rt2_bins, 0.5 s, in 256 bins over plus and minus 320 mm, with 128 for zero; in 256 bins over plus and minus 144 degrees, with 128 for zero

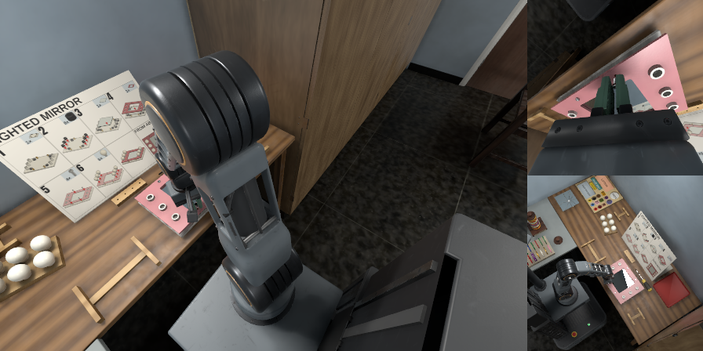R 350 -70 856, -1 1 -100, 43 90 0, 8. Base. Head -55 53. Camera -17 106 1454, 35 -50 -80, -82 -57 0

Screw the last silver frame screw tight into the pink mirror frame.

0 129 129 124 128 128 128 254 128 128 128 128 128
